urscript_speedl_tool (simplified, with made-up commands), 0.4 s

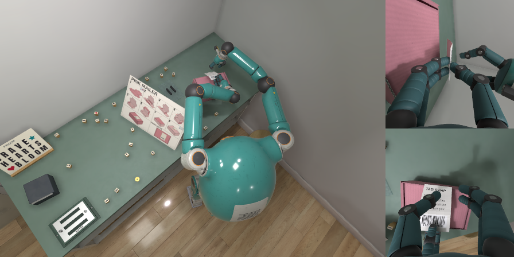R 299 1166 980, -7 97 24, 86 -7 51, 34, tips 0 -26 146, 12 25 146, -12 25 147. L 304 1176 888, -31 43 85, -14 -90 41, 0, tips 0 7 145, 12 -6 147, -12 -6 147. Base. Camera 2133, 11 91 40, 99 -12 0

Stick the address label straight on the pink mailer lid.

right: speedl(in_tool([-0.009, -0.010, 0.012, 0.00, 0.00, 0.00]), a=5)
right: rq_move(186)
right: set_thumb([0.000, 0.000, 0.000])
right: set_index([0.000, 0.000, 0.000])
right: set_middle([0.000, 0.000, 0.000])
left: speedl(in_tool([0.001, -0.008, -0.005, -0.01, -0.03, -0.02]), a=5)
left: rq_move(255)
left: set_thumb([0.000, 0.000, 0.000])
left: set_index([0.000, 0.000, 0.000])
left: set_middle([0.000, 0.000, 0.000])
set_base([0.000, 0.000, 0.000])
